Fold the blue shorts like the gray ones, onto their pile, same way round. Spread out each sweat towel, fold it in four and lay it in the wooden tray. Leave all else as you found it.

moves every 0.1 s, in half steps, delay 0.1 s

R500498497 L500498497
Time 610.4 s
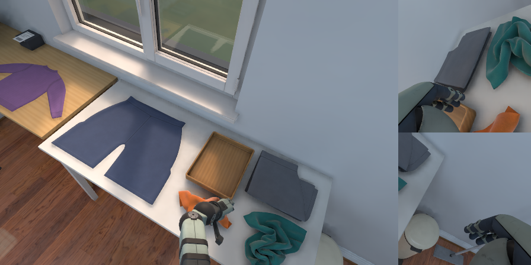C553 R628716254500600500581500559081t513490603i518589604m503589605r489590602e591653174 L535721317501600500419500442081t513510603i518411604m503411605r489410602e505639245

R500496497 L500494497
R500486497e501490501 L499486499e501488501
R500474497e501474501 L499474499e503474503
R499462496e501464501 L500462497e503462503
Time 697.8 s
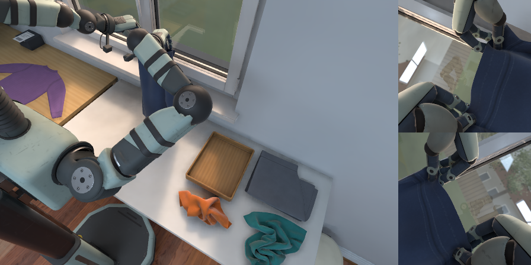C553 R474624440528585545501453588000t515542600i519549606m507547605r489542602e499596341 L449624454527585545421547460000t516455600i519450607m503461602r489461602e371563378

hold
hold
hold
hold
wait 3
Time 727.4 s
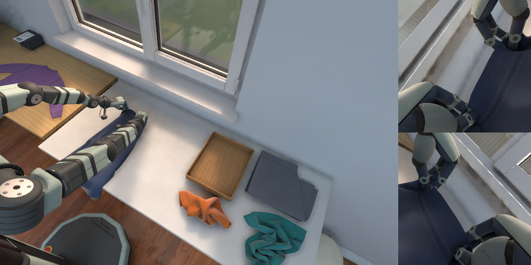C553 R436747455497594533517468593000t515543600i519550606m507547605r489542602e428671356 L413746473523595520420531448000t516455600i519450607m503461602r489461602e349661411

B541500500
B536500499
B530501499
B523501500
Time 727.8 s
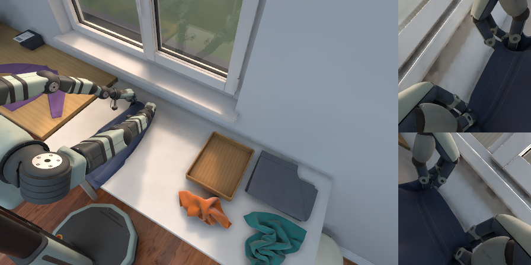C553 R445747471497594533517468593000t515543600i519550606m507547605r489542602e438671371 L422747489523595520420531448000t516455600i519450607m503461602r489461602e359660427

B516500500
B508500500
hold
hold
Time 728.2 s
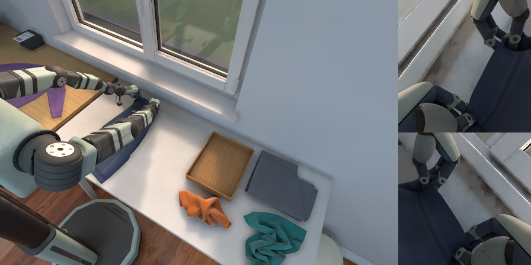C553 R449747477497594533517468593000t515543600i519550606m507547605r489542602e442671378 L426747495524595520420531448000t516455600i519450607m503461602r489461602e362660433

hold
hold
hold
hold
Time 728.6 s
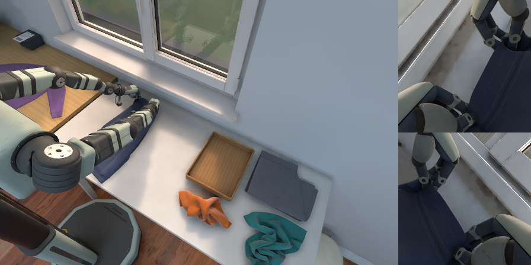C553 R449747476497594533517468593000t515543600i519550606m507547605r489542602e441671378 L425746494524595521420531448000t516455600i519450607m503461602r489461602e362660433

hold
hold
hold
L499498496
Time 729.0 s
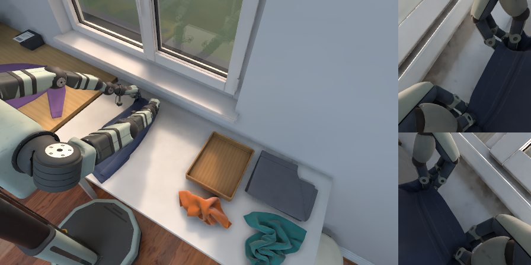C553 R449747477497594533517468593000t515543600i519550606m507547605r489542602e441671378 L426746495524595521420531448000t516455600i519450607m503461602r489461602e362660433

R499502496 L499506496
R497508494t503528480i497473486 L499514496t503472478i497529485
R494504492t502520488i497478490m497490495r500502500 L496510496t501480486i497524488m501502498r500497500
Rt499502499i498490496m497497498r500505500 Lt498499499i498511495m500495501r500492500
